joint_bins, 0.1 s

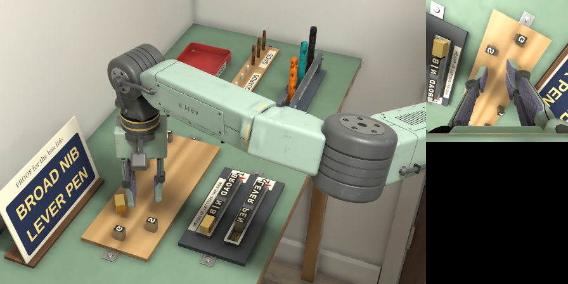R joints -44 107 93 91 73 87 -132, 772 -27 873, 1 0 -100, 100 -8 1, 32. Torso joints 603. Base. Camera 753 870 1685, -9 -78 -62, -99 10 1

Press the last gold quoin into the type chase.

128 128 128 128 128 128 128 67 128 128 128 128
